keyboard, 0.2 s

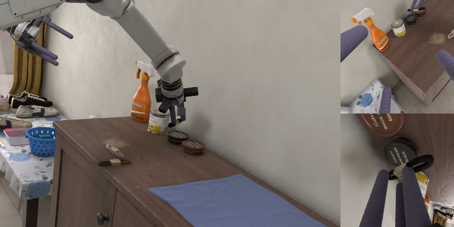R 84 411 1359, 24 84 49, -37 54 -75, 25. L -344 265 1465, 92 40 2, -2 10 -99, 116. Camera 1304, 4 28 96, 99 -15 0

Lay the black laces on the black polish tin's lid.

R> d1 x4
